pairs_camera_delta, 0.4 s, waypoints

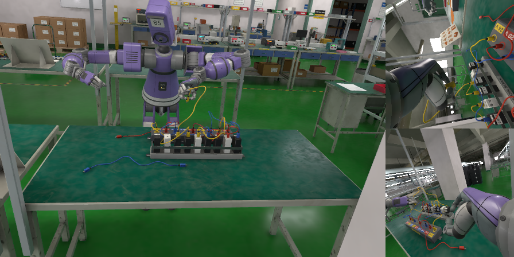R -444 -216 1471, 79 50 35, 32 15 -94, 9, tips 17 30 107, 18 64 108, 7 43 74, -10 40 66. L -22 -145 1440, 20 78 -59, 92 6 39, 0, tips 19 -35 106, 19 -56 108, 6 -45 63, -11 -43 56. Base. Camera 692, 7 -91 -40

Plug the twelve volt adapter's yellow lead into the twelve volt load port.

R: position x=+0 y=+0 z=+0 grip=+1 thumb thumb_x=+0 thumb_y=+0 thumb_z=+0 index index_x=+0 index_y=+0 index_z=+0 middle middle_x=+0 middle_y=+0 middle_z=+0 ring ring_x=+0 ring_y=+0 ring_z=-1 | L: position x=+53 y=+63 z=+56 rotation rx=-7.6 ry=+11.2 rz=-5.3 grip=-1 thumb thumb_x=+2 thumb_y=-18 thumb_z=-11 index index_x=+4 index_y=+16 index_z=-10 middle middle_x=+0 middle_y=+1 middle_z=+0 ring ring_x=+0 ring_y=+0 ring_z=+0 | base forward=+0 left=+0 turn_left=+0.0
